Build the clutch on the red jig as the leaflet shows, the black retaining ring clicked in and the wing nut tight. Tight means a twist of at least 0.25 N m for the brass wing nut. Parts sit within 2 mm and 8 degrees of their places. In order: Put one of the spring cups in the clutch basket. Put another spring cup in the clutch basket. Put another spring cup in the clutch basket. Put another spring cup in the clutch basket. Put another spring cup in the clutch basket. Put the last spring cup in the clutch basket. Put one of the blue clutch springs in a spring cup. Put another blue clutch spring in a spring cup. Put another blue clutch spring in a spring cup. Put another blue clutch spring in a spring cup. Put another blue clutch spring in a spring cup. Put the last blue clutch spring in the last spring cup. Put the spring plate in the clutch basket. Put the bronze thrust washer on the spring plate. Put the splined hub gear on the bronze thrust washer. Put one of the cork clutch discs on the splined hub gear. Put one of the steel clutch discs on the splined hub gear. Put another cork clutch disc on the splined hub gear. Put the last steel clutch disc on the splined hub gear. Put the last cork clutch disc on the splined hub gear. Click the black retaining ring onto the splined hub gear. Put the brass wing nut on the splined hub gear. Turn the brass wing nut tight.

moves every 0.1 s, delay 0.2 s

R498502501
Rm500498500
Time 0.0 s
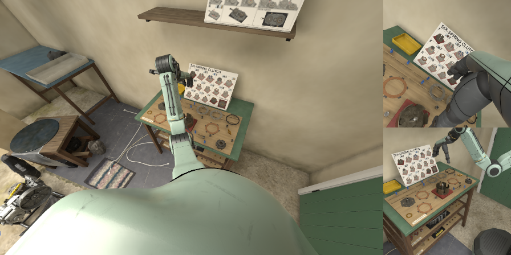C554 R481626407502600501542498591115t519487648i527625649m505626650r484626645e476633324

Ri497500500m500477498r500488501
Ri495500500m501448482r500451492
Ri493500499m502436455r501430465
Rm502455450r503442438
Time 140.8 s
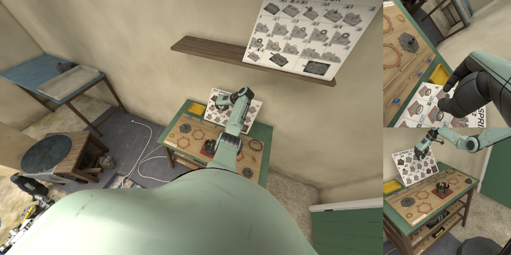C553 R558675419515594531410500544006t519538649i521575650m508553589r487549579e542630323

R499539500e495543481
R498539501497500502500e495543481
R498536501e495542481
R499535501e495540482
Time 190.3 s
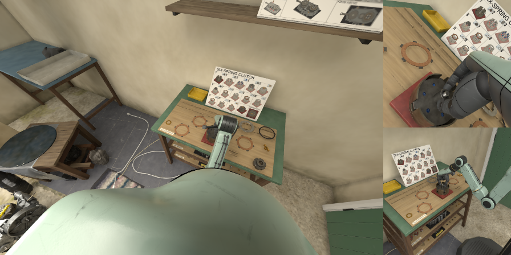C553 R541667363500600500517500599010t520536649i521577650m508554576r486552567e516664274

Rt500497500i499503500
Rt500496500i499504500
Rm500500502r500499502
Ri500501500m500498505r500497507
Rm500500507r500497508
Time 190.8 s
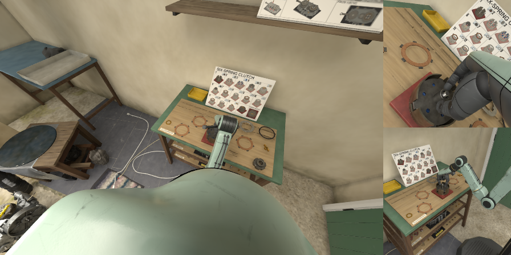C553 R541667363500600500517500599016t520532649i520580650m508554576r486552567e516664274

R500499502m500499508r500498508
R500495502m499500505r500500506
R500492502r500500504
R500490502m500500503
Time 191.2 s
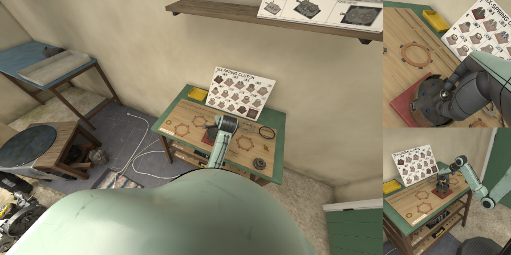C553 R541666363500600500517500599016t520532649i520581650m509553585r486548577e517664274

R500489503
R500490503m500500503
R500495502
hold
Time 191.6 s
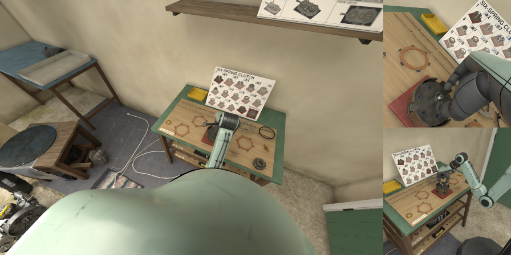C553 R541661363500600501517499599016t520532649i520581650m508552588r486548579e518663278

Rm500500501
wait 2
Rt500495501i499506501
Rt500482502i499521502
Rt499467501i499531501
Rt500463498i500535497
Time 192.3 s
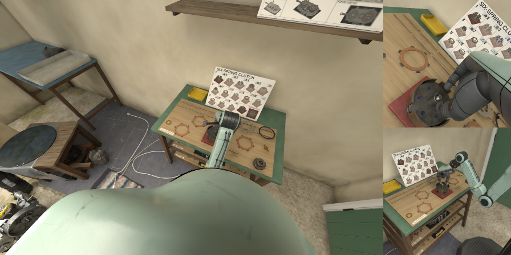C553 R541660363500600500517500599016t520531649i520581650m508552589r486548579e518663279

Rt500473497i500523496
hold
hold
Rt500499500
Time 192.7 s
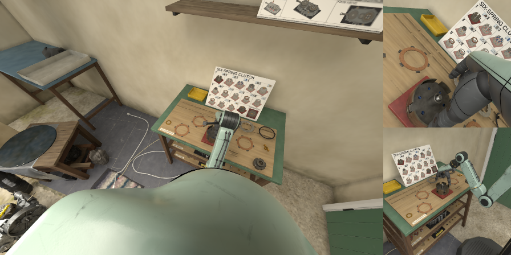C553 R541660363500600500517500599077t519491649i519622649m508552590r486548579e518663279

hold
hold
hold
R492500506499497500500t500502501i500494502
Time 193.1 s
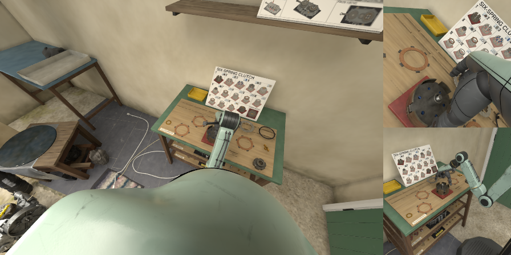C553 R541660363500600500517500599083t519487647i519625648m508552590r486548579e518663279

R483499509499494500500t500505501i500491501
R475499513500490500500t500508501i500488501
R468501516500487500500t500510501i500490500
R464502517500485500500t500510501i500490500
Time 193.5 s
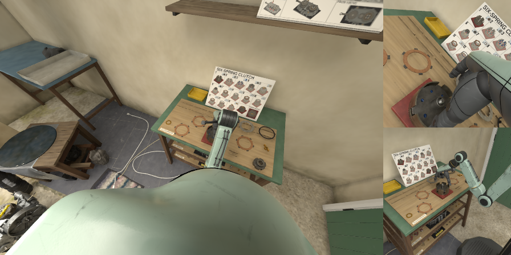C553 R537659365500600500512500599078t519488648i519619650m508552590r486548579e518662280

R461502518500483501500i500490499
R461503519500482501500t500504499i500489494
R462505519500482501500t500503498i501490488
R463507518500482501500t500506499i502491484
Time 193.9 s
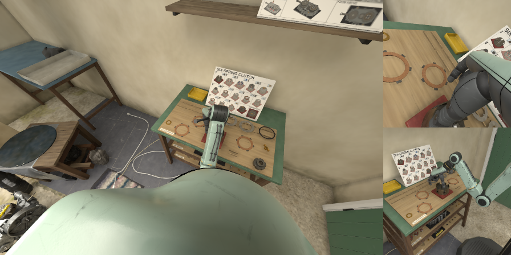C553 R522659371501600500489501599058t519501651i519605650m508552590r486548579e516661285

R463508517500482501500t500508499i501497492
R464510518501482501500t500509495i501498494
R464512518501482501500t501510488
R464514518500482501500t502511482
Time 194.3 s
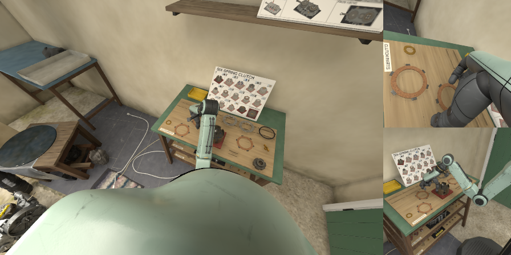C553 R505661378501600499462501593045t520508649i521592634m508552590r486548579e513659291

R463516518500481501500t501513494i501493498m500500499r500500499
R462518519500481501500t499497503i500499500m499500500r500500501
R461520519500482501500t500499497i500501500m499500500
R461521519501482501500t501498495m500500501r500500501
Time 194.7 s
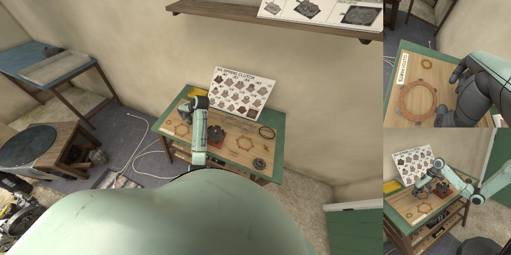C553 R491665384501600499440501580032t521521634i522591632m508552590r486548579e509656297

R460522519501483500500t501501494
R462522519501484500500t500501497i500501500
R466521518501486501500
R474519514500490501500
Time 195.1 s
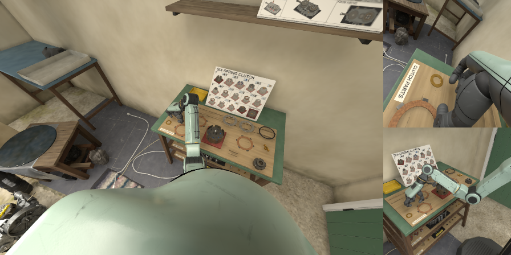C553 R471674392501600499418501558031t522521632i522590631m508552590r486548580e504652305

R484518510500494501500
R492512507
hold
hold
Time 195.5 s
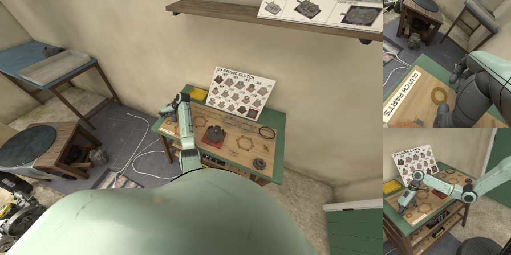C553 R461681397501600499410501544030t521522630i522591631m508552590r486548580e501647312

hold
hold
hold
R499504504
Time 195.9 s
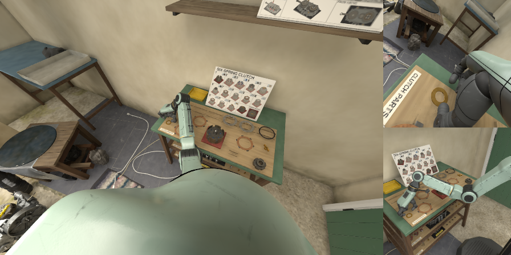C553 R460683397500600500410500543030t521522630i522591631m508552590r486548580e500647312

hold
hold
hold
R499509504
R499514504
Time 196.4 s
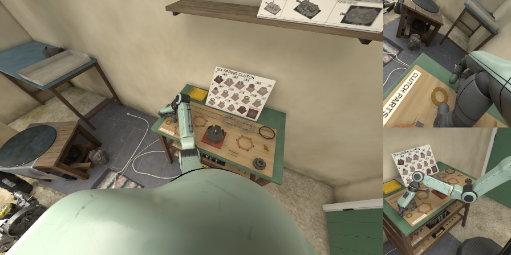C553 R460683397500600500410500543030t521522630i522591631m508552590r486548580e500647312

R499515503
R499514503
R499512504
R498509504
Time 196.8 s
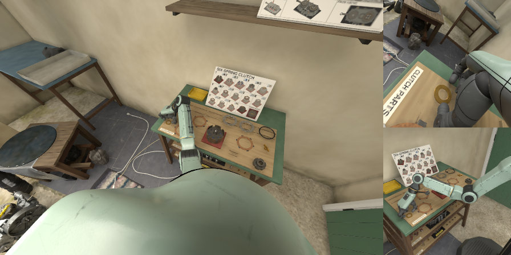C553 R460687397500600499410500543030t521522630i522591631m508552590r486548580e500647311

hold
R499505503
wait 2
Rt501503499i501497500
R499506503t501506499i501493500
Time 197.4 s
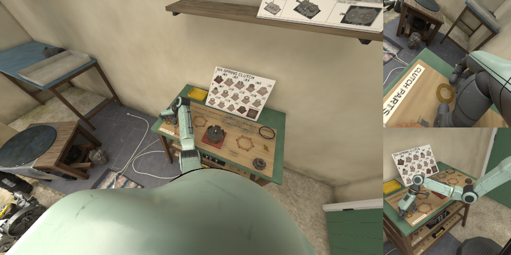C553 R459689398500600500410500543030t521522630i522590631m508552590r486548580e500648311

Rt501509499i501490500
Rt500509499i501489500
Rt500509500i500495500
R500506503500500499500t500499499i500498499m500500499r500500499
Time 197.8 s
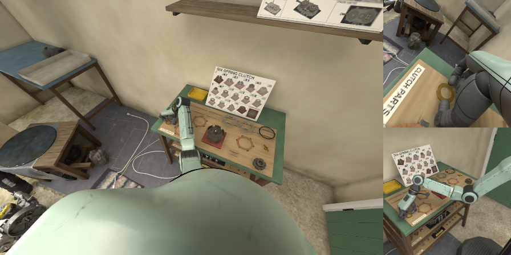C553 R459689398499600500410500544021t522528629i523584630m508552590r486548580e500648311

Rt501501498i501496498m500499496r500500496
hold
Rt500504498i500495499m500500496r500500496
Rm500500496r500500497
